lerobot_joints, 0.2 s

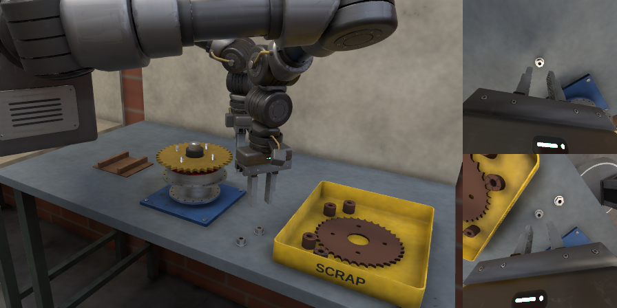R joints 100 35 -123 119 -62 -4 -88, 442 -250 85, 0 2 -100, -98 20 1, 30. L joints 92 -6 -120 55 -65 19 126, 609 37 71, 0 0 -100, -49 -87 0, 30. Torso joints 751. Base. Camera -54 -786 471, 57 74 -36, 80 -60 3
{"right_j1.pos": 100.5, "right_j2.pos": 35.0, "right_j3.pos": -122.6, "right_j4.pos": 119.1, "right_j5.pos": -61.8, "right_j6.pos": -4.5, "right_j7.pos": -87.9, "right_grip.pos": 27, "left_j1.pos": 92.2, "left_j2.pos": -6.2, "left_j3.pos": -120.4, "left_j4.pos": 55.4, "left_j5.pos": -65.1, "left_j6.pos": 19.0, "left_j7.pos": 125.8, "left_grip.pos": 27, "t1.pos": 751.5, "forward.pos": 0.0, "left.pos": 0.0, "turn_left.pos": 0.0}

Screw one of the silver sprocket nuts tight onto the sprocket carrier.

{"right_j1.pos": 98.2, "right_j2.pos": 33.6, "right_j3.pos": -123.7, "right_j4.pos": 117.6, "right_j5.pos": -60.9, "right_j6.pos": -6.8, "right_j7.pos": -99.0, "right_grip.pos": 27, "left_j1.pos": 91.2, "left_j2.pos": -6.2, "left_j3.pos": -120.4, "left_j4.pos": 55.3, "left_j5.pos": -64.8, "left_j6.pos": 17.5, "left_j7.pos": 126.8, "left_grip.pos": 27, "t1.pos": 751.6, "forward.pos": 0.0, "left.pos": 0.0, "turn_left.pos": 0.0}
